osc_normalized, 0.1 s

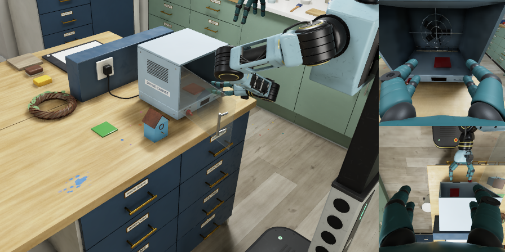R 485 -85 409, -2 0 -100, -1 100 0, 112, tips 19 -66 131, 19 66 131, -19 66 131, -19 -66 131. L 501 19 145, 97 1 -24, 1 -100 0, 89, tips 19 52 131, 19 -53 131, -19 -53 131, -19 53 131. Camera -300 1149 889, 53 -62 -57, -73 -68 5

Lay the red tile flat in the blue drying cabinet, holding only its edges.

done
